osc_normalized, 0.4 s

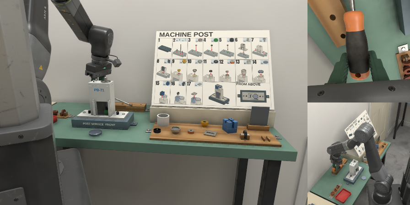R 435 -242 86, 16 14 -98, -66 75 0, 32. Camera -490 -96 303, 88 -39 -28, -40 -91 -1

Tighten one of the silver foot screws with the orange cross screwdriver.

[0.278, -0.092, 0.172, 0.113, -0.243, -0.700, 0.58]
